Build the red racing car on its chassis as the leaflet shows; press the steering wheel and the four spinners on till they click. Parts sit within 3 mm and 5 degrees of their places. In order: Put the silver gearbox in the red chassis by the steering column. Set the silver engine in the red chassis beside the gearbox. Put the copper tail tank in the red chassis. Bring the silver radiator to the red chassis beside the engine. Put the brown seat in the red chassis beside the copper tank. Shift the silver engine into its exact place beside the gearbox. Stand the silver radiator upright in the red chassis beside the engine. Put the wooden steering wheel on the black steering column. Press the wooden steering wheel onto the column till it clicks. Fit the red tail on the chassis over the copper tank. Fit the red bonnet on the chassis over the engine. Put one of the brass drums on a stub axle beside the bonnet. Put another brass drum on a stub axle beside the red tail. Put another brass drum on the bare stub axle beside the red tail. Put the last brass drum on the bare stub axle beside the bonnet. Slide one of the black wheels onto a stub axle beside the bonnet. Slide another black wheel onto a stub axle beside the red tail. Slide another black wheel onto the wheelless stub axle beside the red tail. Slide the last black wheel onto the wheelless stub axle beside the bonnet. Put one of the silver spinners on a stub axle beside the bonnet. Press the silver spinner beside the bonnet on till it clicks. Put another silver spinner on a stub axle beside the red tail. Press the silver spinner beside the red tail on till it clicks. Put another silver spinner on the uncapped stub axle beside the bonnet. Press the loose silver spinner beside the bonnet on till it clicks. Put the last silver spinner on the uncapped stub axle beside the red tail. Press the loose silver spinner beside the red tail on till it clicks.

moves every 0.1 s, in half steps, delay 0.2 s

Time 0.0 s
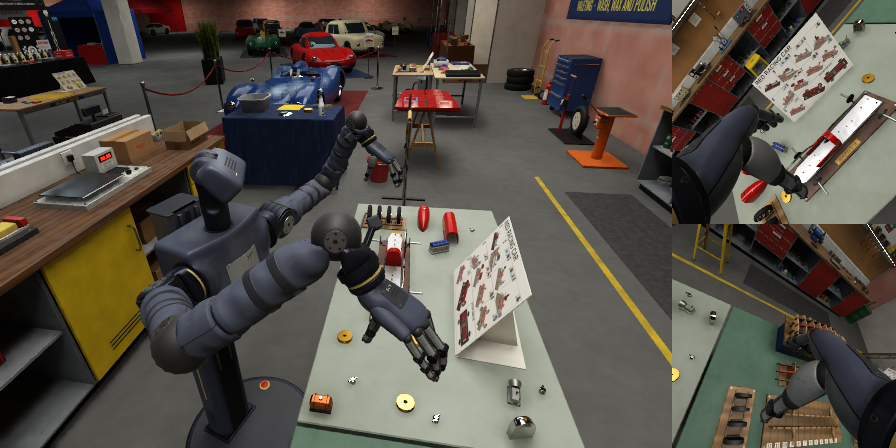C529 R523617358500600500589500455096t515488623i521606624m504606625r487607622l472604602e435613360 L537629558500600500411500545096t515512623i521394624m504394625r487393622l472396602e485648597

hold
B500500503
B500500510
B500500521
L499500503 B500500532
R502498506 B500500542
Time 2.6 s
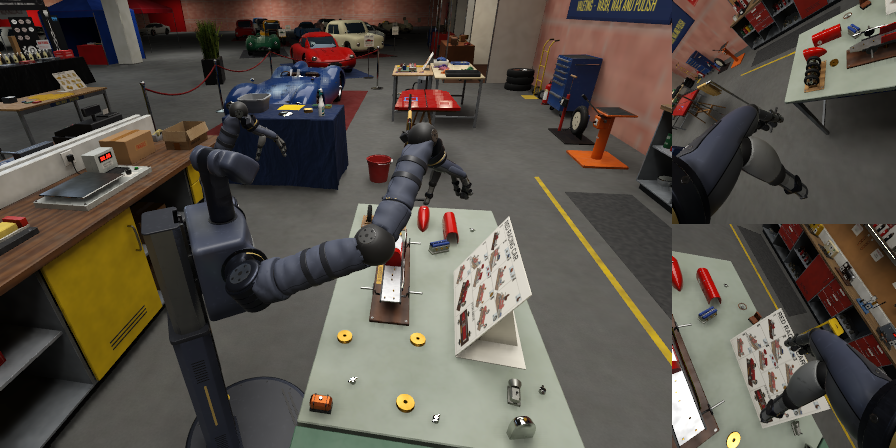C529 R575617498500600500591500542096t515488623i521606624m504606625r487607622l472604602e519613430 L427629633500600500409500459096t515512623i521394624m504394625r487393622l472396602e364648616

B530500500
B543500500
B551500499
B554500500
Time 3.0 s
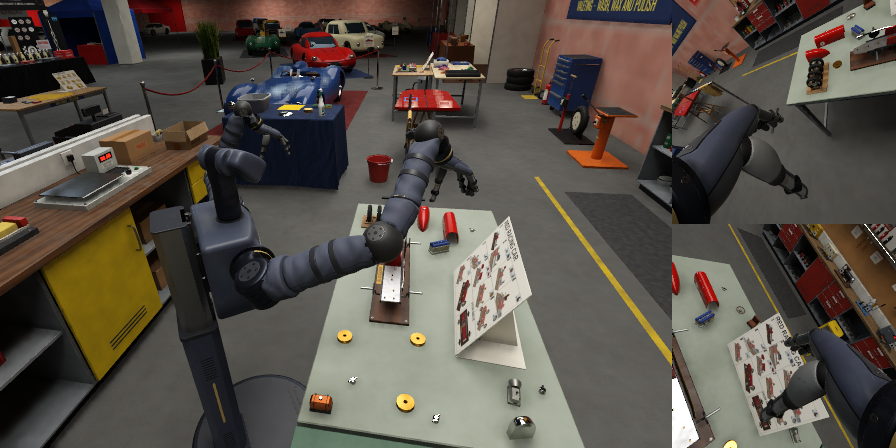C529 R582616501501600500591499542096t515488623i521606624m504606625r487607622l472604602e525613433 L434629636501600500409501458096t515512623i521394624m504394625r487393622l472396602e370648619

B551500500
B544500500
B532500500
B517500500
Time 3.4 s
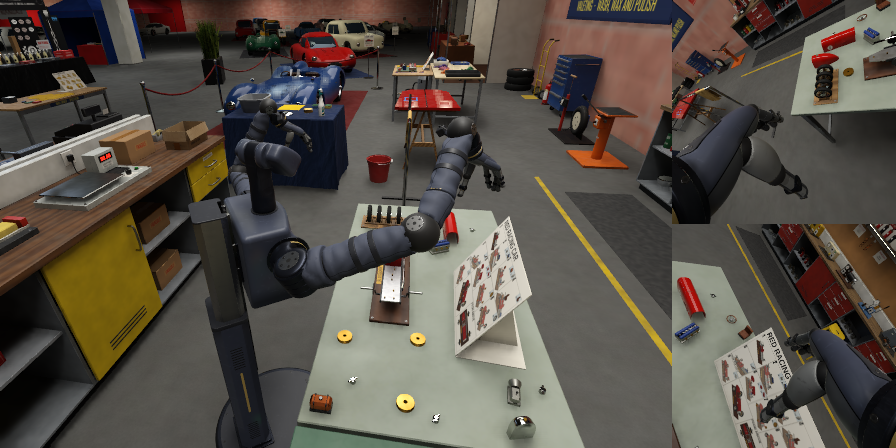C529 R605617511500600500591500542096t515488623i521606624m504606625r487607622l472604602e546613442 L457629646500600500409500459096t515512623i521394624m504394625r487393622l472396602e391648628

B504500498
B499500491
B499500482
B500500473
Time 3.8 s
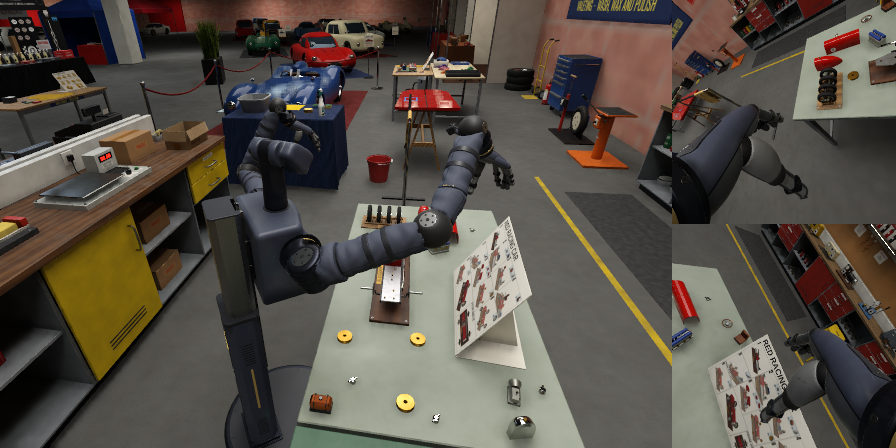C529 R610617513500600500591500541096t515488623i521606624m504606625r487607622l472604602e554613446 L463629649500600500409500459096t515512623i521394624m504394625r487393622l472396602e400648632

R508506499 L511502500 B500500465
B500500457
R498498494 B500500450
L497496497 B500500443
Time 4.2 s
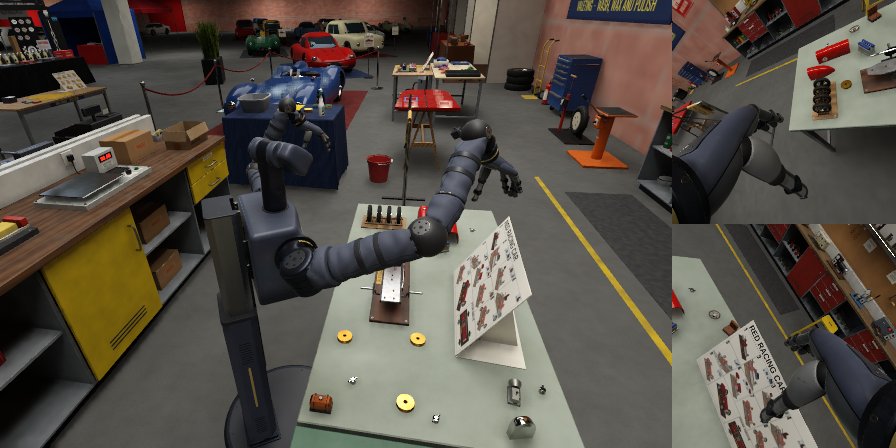C529 R611617497500600500595500533096t515488623i521606624m504606625r487607622l472604602e549613437 L477630646500600500405500467096t515512623i521394624m504394625r487393622l472396602e410648635

B500500437
L504500499 B500500432
B500500428
R499500498 B500500425
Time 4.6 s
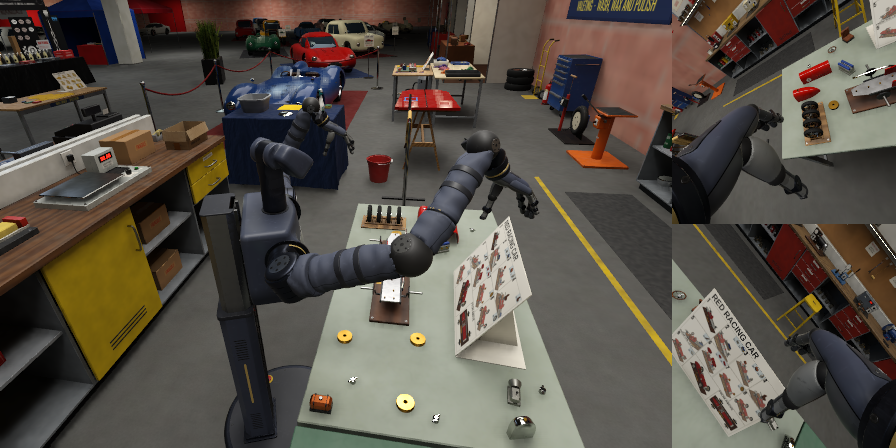C529 R607617466500600500599500515096t515488623i521606624m504606625r487607622l472604602e537613419 L503629636500600500401500485096t515512623i521394624m504394625r487393622l472396602e434647638

B500500422
B500500420
R499500498 B500500419
B500500420
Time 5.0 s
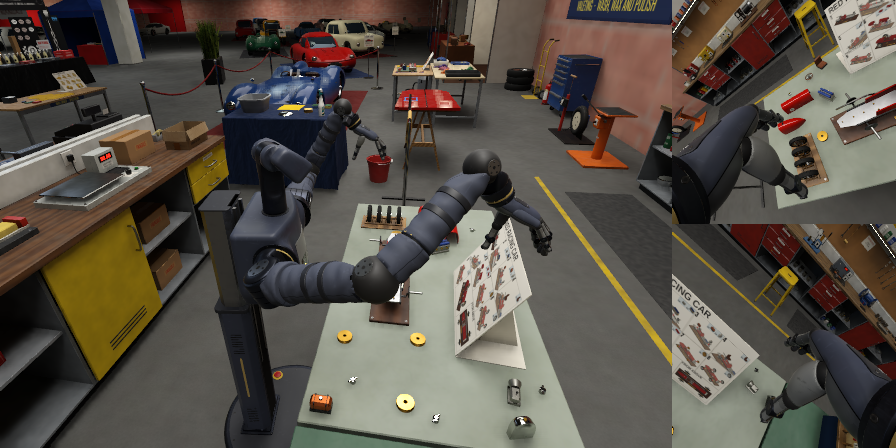C529 R595617427500600500600500491096t515488623i521606624m504606625r487607622l472604602e516613398 L534629618500600500400500509096t515512623i521394624m504394625r487393622l472396602e466647635

B500500421
B500500423
B500500426
B500500431
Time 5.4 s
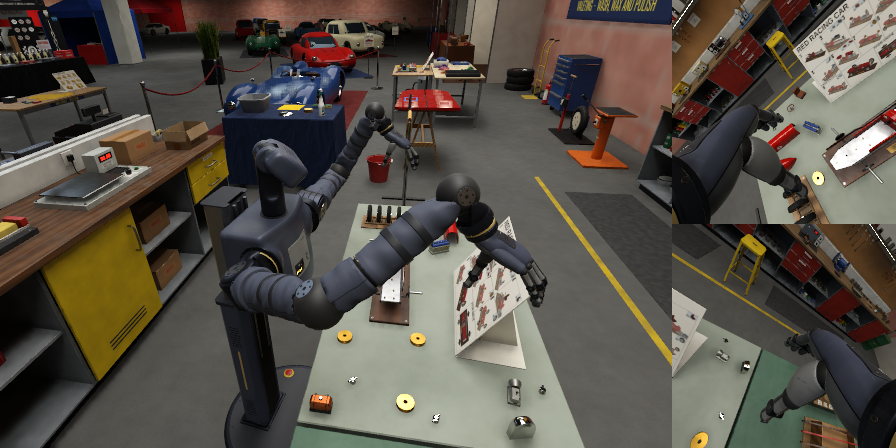C529 R574617391500600500595500467096t515488623i521606624m504606625r487607622l472604602e489613382 L560629591500600500406500533096t515512623i521394624m504394625r487393622l472396602e499647624

B500500436
B500500441
B500500448
R501500502 B500500455
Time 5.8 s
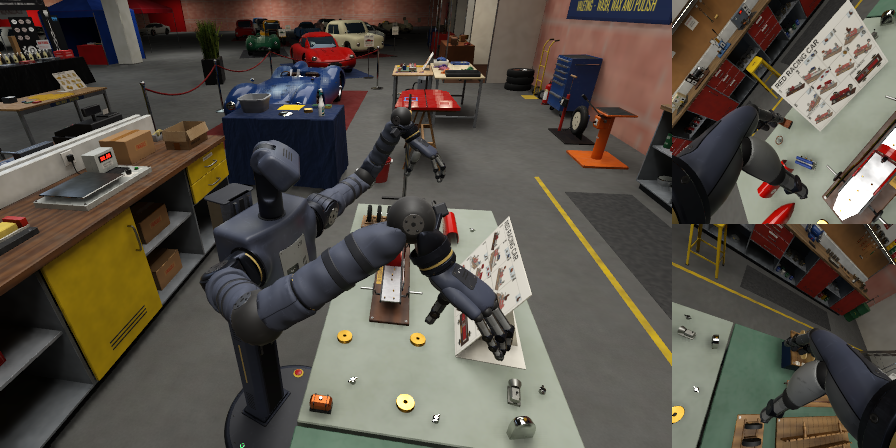C529 R548617365500600500586500448096t515488623i521606624m504606625r487607622l472604602e463613374 L577629563500600500414500552096t515512623i521394624m504394625r487393622l472396602e525647608

L499500503 B500500463
R501498504 B500500471
B500500479
B500500487
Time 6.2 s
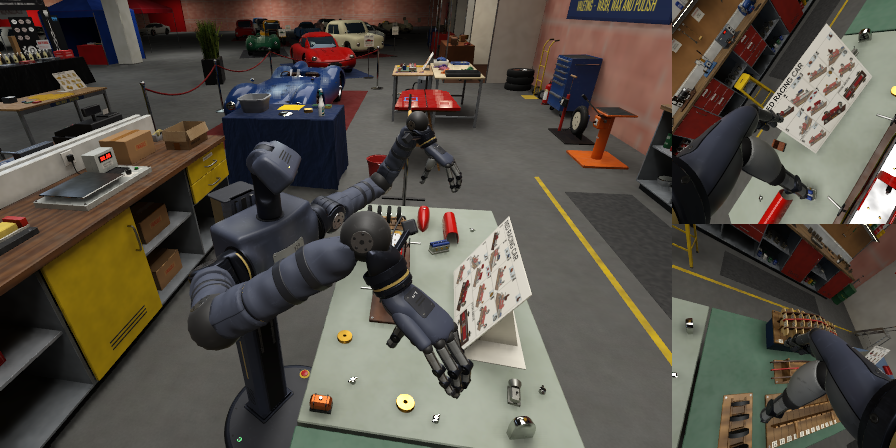C529 R530617352500600500578500438096t515488623i521606624m504606625r487607622l472604602e446613372 L584629545500600500422500563096t515512623i521394624m504394625r487393622l472396602e540647595

R503500501 L499500504
hold
hold
hold
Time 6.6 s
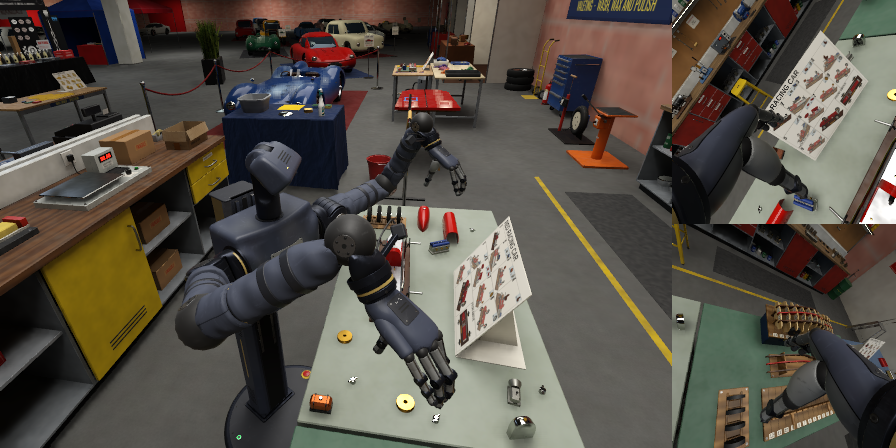C529 R526617350500600500576500435096t515488623i521606624m504606625r487607622l472604602e440613372 L586629540500600500424500565096t515512623i521394624m504394625r487393622l472396602e544648590

hold
hold
Lm500503500
Li498500500m500520498r500513502l500503502
Li496500500m500547483r501546492l502524507
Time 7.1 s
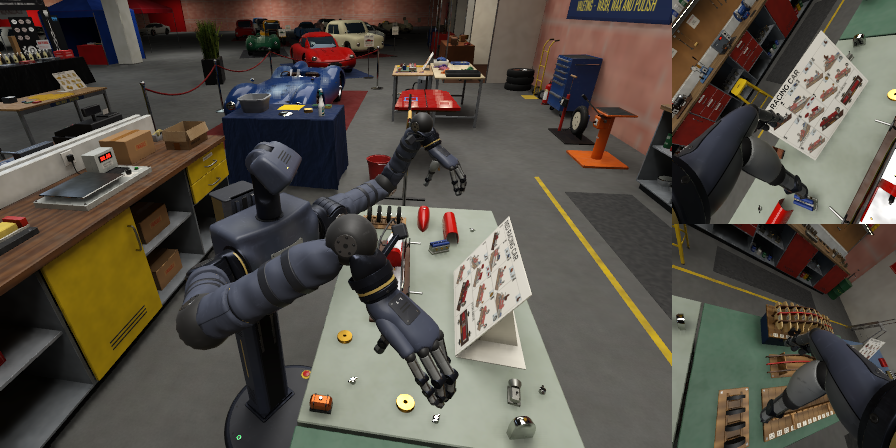C529 R526617350500600500576500435096t515488623i521606624m504606625r487607622l472604602e441613372 L586629541500600500424500565096t515512623i521394624m504394625r487393622l472396602e544648591

Li495500500m502556459r502561468l506556494
Lm502540454r502551450l507562465
Li498500500m502517466r501521456l505539454
Lr501505475l502511463
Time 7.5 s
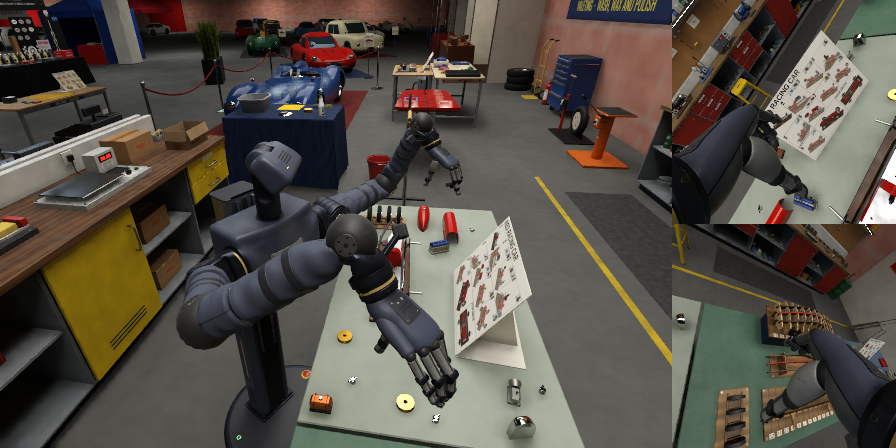C529 R526617350500600500576500435096t515488623i521606624m504606625r487607622l472604602e441613372 L586629541500600500424500565075t515512623i517395624m505449598r488448603l475437606e544648591

Ll500500487
Lm500500499r501501496l501500498
L502504495l501500498
L514522480502504499500r500500498l500499497
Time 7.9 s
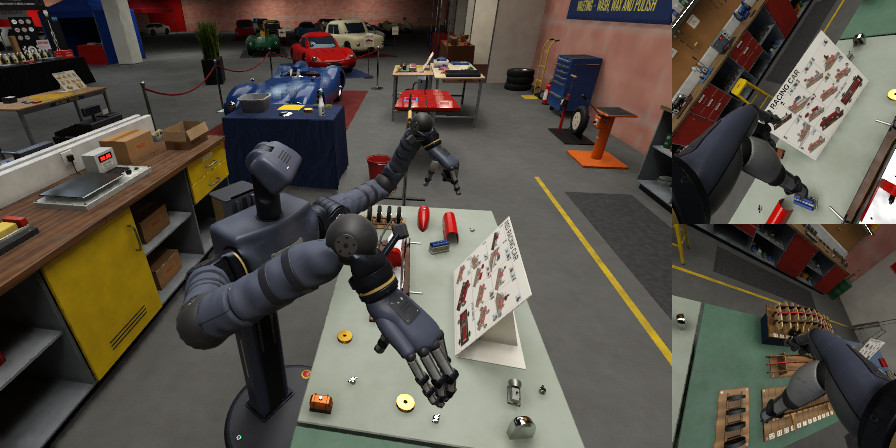C529 R526617350500600500576500435096t515488623i521606624m504606625r487607622l472604602e441613372 L586629541500600500424500565071t515512623i516395624m506457575r490460568l479462562e544648591

L528550460502510499500
L538580440502516499500
L540604428502520499500e493524505
L532620425500522500500e485526512
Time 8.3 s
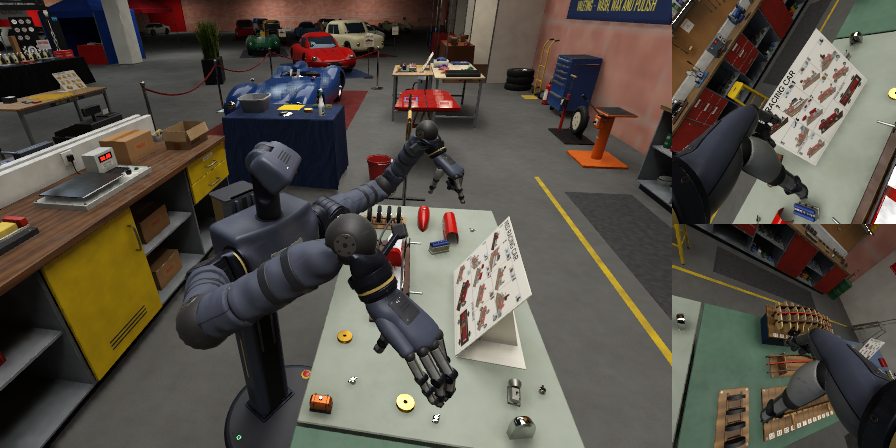C529 R526617350500600500576500435096t515488623i521606624m504606625r487607622l472604602e441613372 L590637535500600501427499569072t515512623i516395624m506457575r490460566l479461560e544649591

L518624432497522499500
L506610447496518499500
L500584464496512499500
L497548480496508499500e488510508
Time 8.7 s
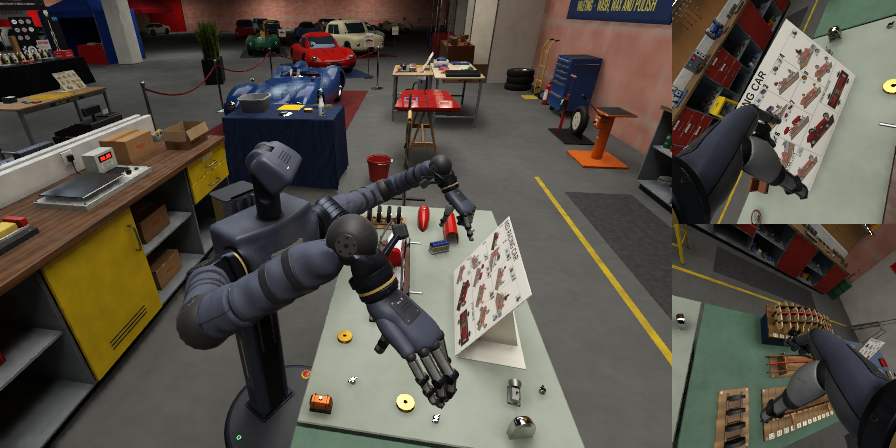C529 R526617350500600500576500435096t515488623i521606624m504606625r487607622l472604602e441613372 L596663519500600502440499580071t515512623i516394624m506457575r490460566l478461559e542654592

L497518492
L497502499500500500500
hold
hold
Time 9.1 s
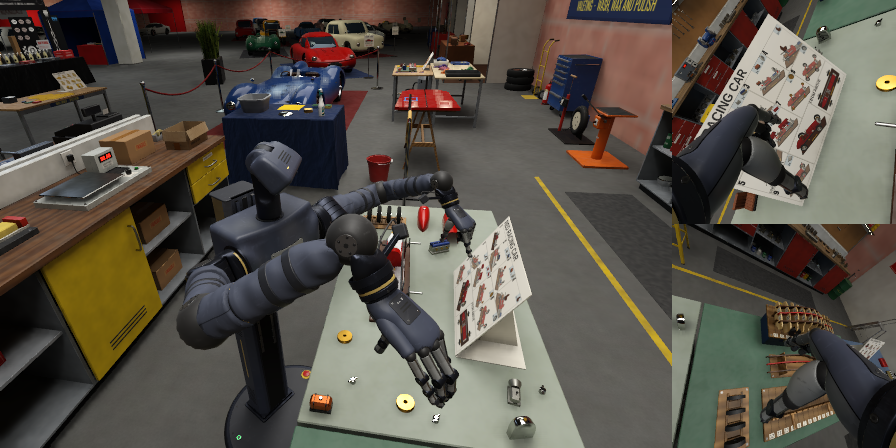C529 R526617350500600500576500435096t515488623i521606624m504606625r487607622l472604602e441613372 L596672515500600500444500583071t515512623i516394624m506457575r490460566l478461559e540657593

L513486500487494505500t500495501i500504501
L523472500476488509500t500488501i499511501
L532462501466484512500i500512501
L540452500456480514500t500487500i500514500
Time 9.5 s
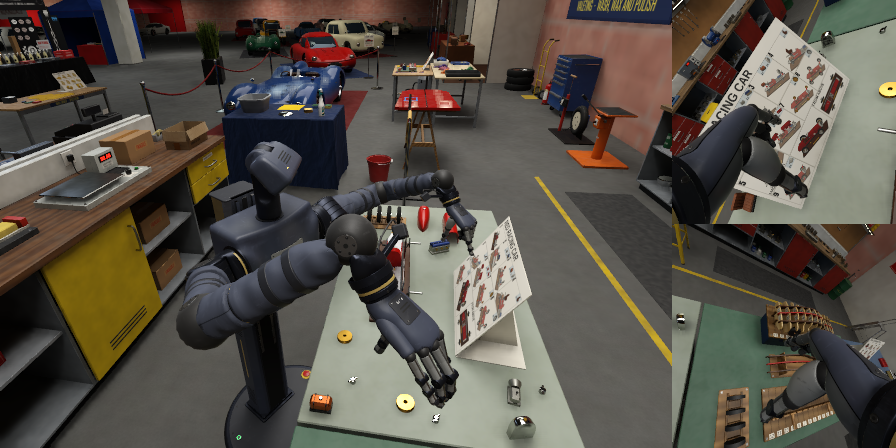C529 R526617350500600500576500435096t515488623i521606624m504606625r487607622l472604602e441613372 L598670515498600494441504580067t515510624i516397625m506457575r490460566l478461559e540657593

L544446505452478515500t500487500i500513500
L546442511452480515500t500486500i500513500
L548440515450480514500t500486500i500513500
L550438520450480514500t500496500i500504500
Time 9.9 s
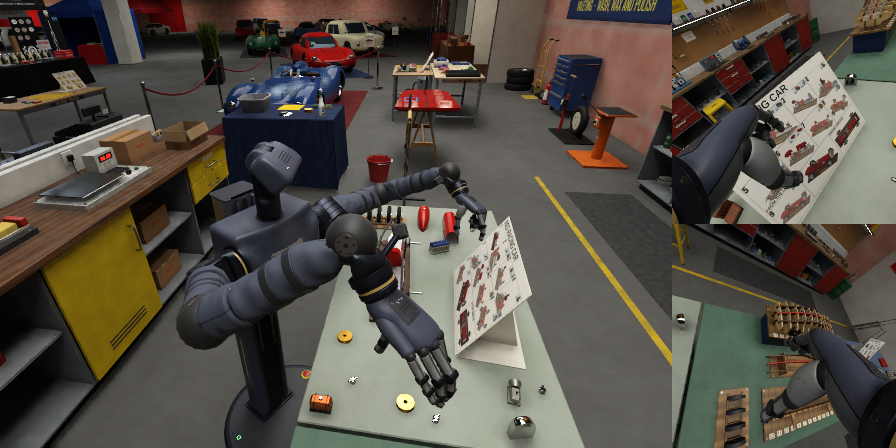C529 R526617350500600500576500435096t515488623i521606624m504606625r487607622l472604602e441613372 L608657515490590457427523564039t515491624i515417625m506457575r490460566l478461559e540659593

L550438527450482514500t501484498i501516498m500500498r500499498l501499498
L551440529449482512500t500498500i500503500m500500499r500499500l501500500
L551442535448482510500t500498500m501500500
L552442539448484508500t500493499i500507499m501500500r500500501l500500501
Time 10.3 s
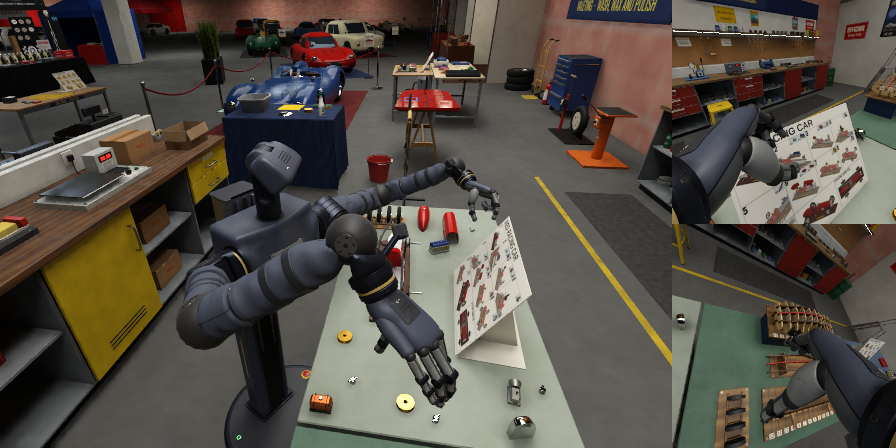C529 R526617350500600500576500435096t515488623i521606624m504606625r487607622l472604602e441613372 L617644518490569428417534544021t516479624i516429625m506457574r490460565l479461559e540660592

L553444541446484504500t499501500i499498500m500500501e501506497
L554450538448484502500
L552460522453486493500t500505501
L552464503459488485500e520516478
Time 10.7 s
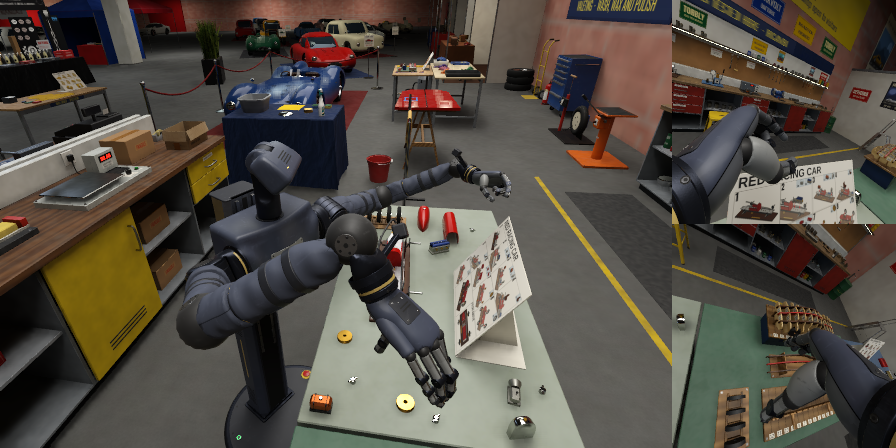C529 R526617350500600500576500435096t515488623i521606624m504606625r487607622l472604602e441613372 L631628527499530404411543515020t515478624i515428625m506457574r490459566l479461559e541662591

L539474467474490475500e529520468
L518484421496494465500e533516463
L498490393510496458500e535522456
L483492381521498457500e537536442
